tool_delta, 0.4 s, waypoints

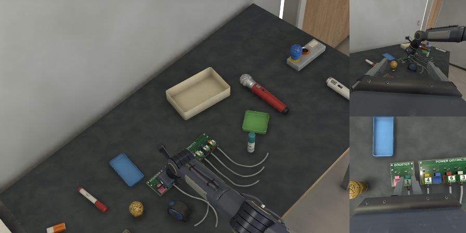R -148 1488 878, -29 91 30, 72 0 69, 19. L -221 1329 540, 21 9 97, 98 -7 -20, 110. Base. Camera 1531, -7 79 61, 100 8 0

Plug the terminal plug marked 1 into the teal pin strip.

R499500502500500500489 L500500500500500500500 B500500500
